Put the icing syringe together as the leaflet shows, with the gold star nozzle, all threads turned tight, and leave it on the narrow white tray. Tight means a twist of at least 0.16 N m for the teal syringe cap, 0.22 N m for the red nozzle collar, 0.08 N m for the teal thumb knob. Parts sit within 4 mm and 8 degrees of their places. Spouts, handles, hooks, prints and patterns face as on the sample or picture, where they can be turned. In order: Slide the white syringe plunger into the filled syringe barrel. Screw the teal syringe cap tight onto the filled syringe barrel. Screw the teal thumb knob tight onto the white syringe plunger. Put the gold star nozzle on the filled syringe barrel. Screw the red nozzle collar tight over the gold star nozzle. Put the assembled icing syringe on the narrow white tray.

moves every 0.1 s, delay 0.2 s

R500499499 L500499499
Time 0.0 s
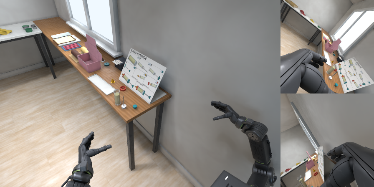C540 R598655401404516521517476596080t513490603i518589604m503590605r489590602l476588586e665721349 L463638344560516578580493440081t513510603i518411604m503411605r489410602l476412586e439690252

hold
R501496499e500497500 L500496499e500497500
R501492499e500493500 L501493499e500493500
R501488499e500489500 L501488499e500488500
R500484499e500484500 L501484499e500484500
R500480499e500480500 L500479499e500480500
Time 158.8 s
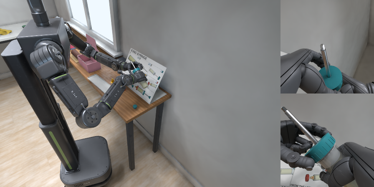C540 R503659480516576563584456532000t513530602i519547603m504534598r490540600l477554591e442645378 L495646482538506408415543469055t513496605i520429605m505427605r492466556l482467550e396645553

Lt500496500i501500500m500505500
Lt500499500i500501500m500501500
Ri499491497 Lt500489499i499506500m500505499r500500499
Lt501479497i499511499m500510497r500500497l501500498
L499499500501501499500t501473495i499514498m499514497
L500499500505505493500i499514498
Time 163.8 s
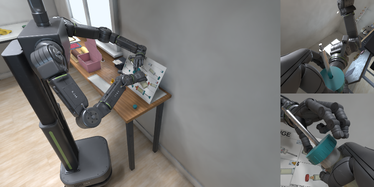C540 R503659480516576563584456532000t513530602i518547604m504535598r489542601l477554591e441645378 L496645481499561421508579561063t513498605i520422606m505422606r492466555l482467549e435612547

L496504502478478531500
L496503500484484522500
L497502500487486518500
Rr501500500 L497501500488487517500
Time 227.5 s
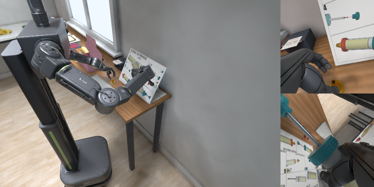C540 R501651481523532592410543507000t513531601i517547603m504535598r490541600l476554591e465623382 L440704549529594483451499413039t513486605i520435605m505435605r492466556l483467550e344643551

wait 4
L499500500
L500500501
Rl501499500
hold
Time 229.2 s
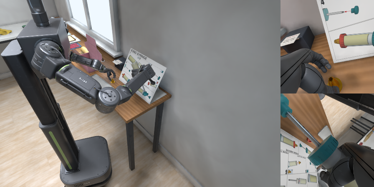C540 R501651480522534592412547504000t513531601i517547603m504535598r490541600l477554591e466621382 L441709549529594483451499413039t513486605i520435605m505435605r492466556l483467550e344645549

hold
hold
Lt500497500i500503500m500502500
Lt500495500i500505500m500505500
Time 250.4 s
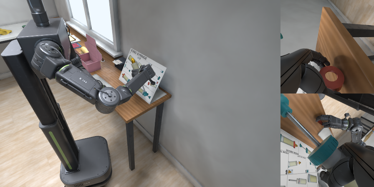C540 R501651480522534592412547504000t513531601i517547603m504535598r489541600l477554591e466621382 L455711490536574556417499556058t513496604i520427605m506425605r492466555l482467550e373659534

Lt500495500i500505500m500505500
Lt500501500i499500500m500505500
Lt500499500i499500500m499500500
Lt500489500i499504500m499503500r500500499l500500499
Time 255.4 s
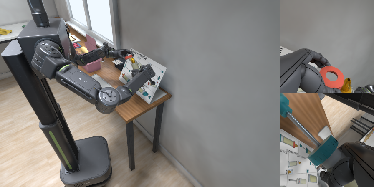C540 R501651480522534592412547504000t513531601i517547603m504535598r489541601l477554591e466622382 L482628495558507419418507443046t513491605i520432605m505432605r492464547l482465543e371658535

L512486474
L512492475500500499500t501475495e522503481
L511502480e516501491
L509511485e509500496
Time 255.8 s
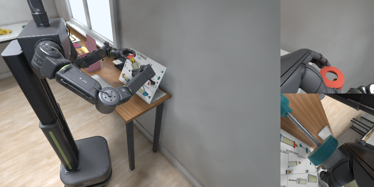C540 R501651480522534592412547504000t513531601i517547603m504535598r489541601l477554591e466622382 L486624488558506419418507443046t513491605i520432605m505432605r492464547l482465543e377661528

L507514489e504500496
L505514492e502501495
L503511494
L501508496
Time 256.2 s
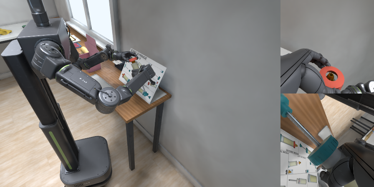C540 R501651480522534592412547504000t513531601i517547603m504535598r489541601l477554591e466621382 L490627483558505419419508442046t513491604i520432605m505432605r492464547l482465543e381661525

L501505497
L500504498
L500503499
hold
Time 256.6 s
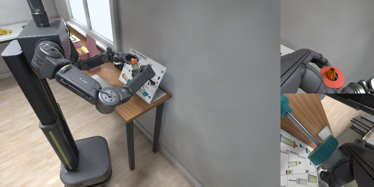C540 R501651480522534592412547504000t513531601i517547603m504535598r489541601l477554591e466622382 L491629481558505419419508442046t513491604i520432605m506432605r492464547l482465543e381661524

hold
L499501499
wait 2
L498500500
L498498501
L497499502
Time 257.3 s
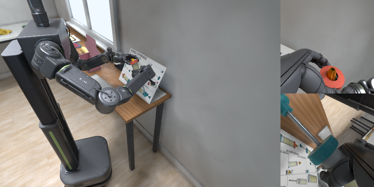C540 R501651480522533592412547504000t514531601i517547603m504535598r489541601l477554591e466622382 L491630481558505419419508442046t513491604i520432605m506432605r492464547l482465543e381661523

L497500502
L497500501
L497500500
L497499498
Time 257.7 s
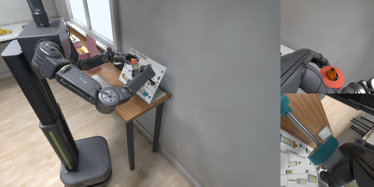C540 R501651480522533592412547504000t514531601i517547603m504535598r489541601l477554591e466622382 L490629482558506419419508442046t513491604i520432605m506432605r492464547l482465543e381661524

Rr501498498 L498499497t500474495
L500498497
Rr501496498
L502499499
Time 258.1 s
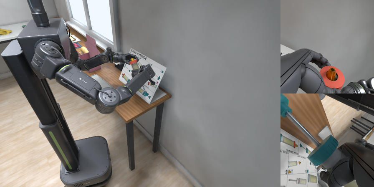C540 R501651480522533592412547504000t513531601i517547603m504535598r489541601l477554591e466622382 L490629481558506419419508442046t513491604i520432605m506432605r492464547l482465543e380661523

L502499501
L501500502
L500501503
hold
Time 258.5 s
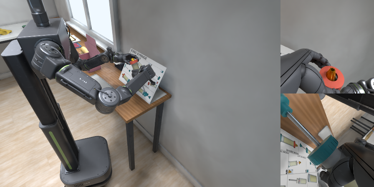C540 R501651480522533592412547504000t514531601i517547603m504535598r490539599l477554591e466622382 L491629481558506419419508442046t512491604i520432605m506432605r492464547l482465543e381661523

L498502502
L496501501
hold
Rt498520492r500499500 L497500499
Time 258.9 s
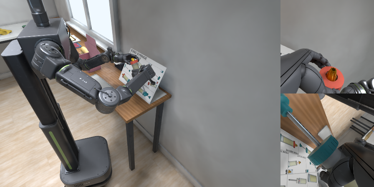C540 R501651480522533592412547504000t514531601i517547603m504535598r490539599l477554591e466622382 L491629482558506419419508442046t512491604i520433605m506432605r492464547l482465543e381661524

L499500498
L500501497
Lt502475495
hold
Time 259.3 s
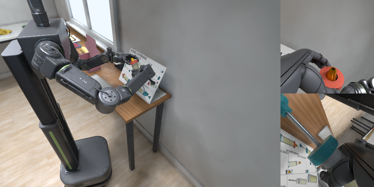C540 R501651480522534592412547504000t513531601i517547603m504535598r490540600l477554591e466622382 L491630482558506419419508443046t512491604i520433605m505432605r492464547l482465543e381661523

L499501499
hold
hold
L498498501
L497496502
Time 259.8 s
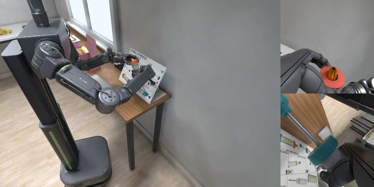C540 R501651480522533592412547504000t513531601i517547603m504535598r490540600l477554591e466622382 L491630481558506419419508443046t513491604i520433605m506432605r492464547l482465543e381661523

L497496502
hold
hold
hold
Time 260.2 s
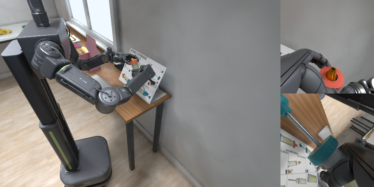C540 R501651480522533592412547504000t513531601i517547603m504535598r490540600l477554591e466622382 L491630481558506419419508443046t512491604i520433605m505432605r492464547l482465543e381661523

hold
L500499500504508496500
L501500499508517491500t504475495
L503500500512528486500
L504500501514534483500
L505500506515535482500e569391608
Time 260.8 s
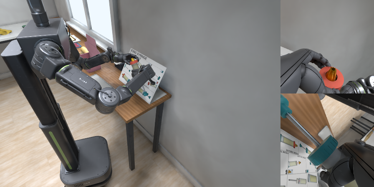C540 R501651479522533592412547504000t513531601i517547603m504535598r490540600l477554591e466621382 L491629480553506415415513448046t512491604i520433605m505432605r492464547l482465543e383659530

L506501511515534483500e570385578
Rt499520492r500500501 L505501511516534483500e565393544
L503499507517536482500
L503498503518538482500
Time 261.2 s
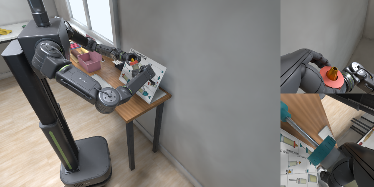C540 R501651480522533592412547504000t513531601i517547603m504535598r490540600l477554591e466622382 L492629480520513403408536486046t513491604i520433605m505432605r492464547l482465543e403632563

L503498500519539481500t500478496i498512498m501510498
L503498499518536483500t500491499i499505499m500504499
L502498498515531486500t500501500i500499500m499500500
L500498497511521491500t500501500i500499500m500499500
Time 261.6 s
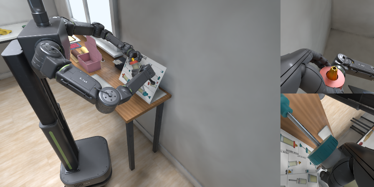C540 R501651480522534591412547504000t513531601i517547603m504535598r490541601l477554591e466621382 L492629482486529405420553528046t515491604i520433605m505432605r492464547l482465543e421608566

L498498497506512495500t500502500i500499500m500499500
Lt500502500i500499500m500498500
Lt500505500i500497500m500496500
L498500499t499508500i499491500m500491500r500500501l500500502
